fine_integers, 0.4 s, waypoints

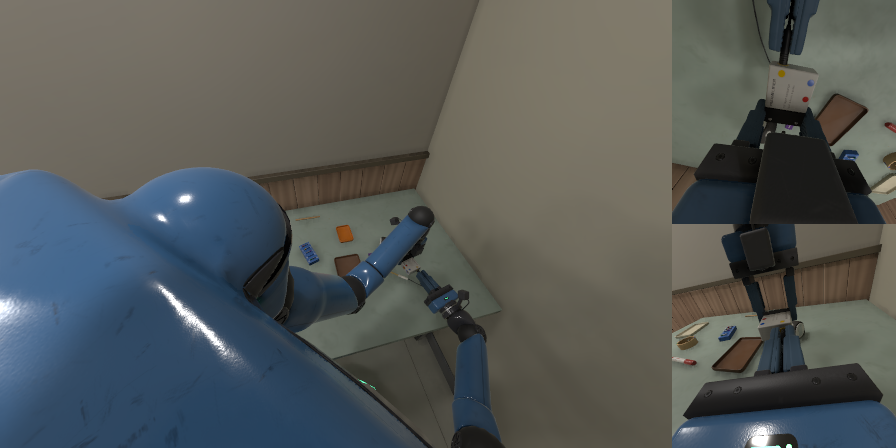R 570 134 154, 28 96 -1, 96 -28 0, 8. L 583 220 157, 0 -1 -100, -96 29 0, 49. Base. Camera 83 58 885, 44 48 -76, 74 -67 0
56963,13389,15360,-14222,-10732,-14054,752,58250,22010,15688,18714,-25218,96,4908,0,0,0

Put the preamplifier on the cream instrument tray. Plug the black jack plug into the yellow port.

56934,13280,15320,-14244,-10732,-14048,0,58251,22057,15770,18831,-25206,128,3947,27,-16,1
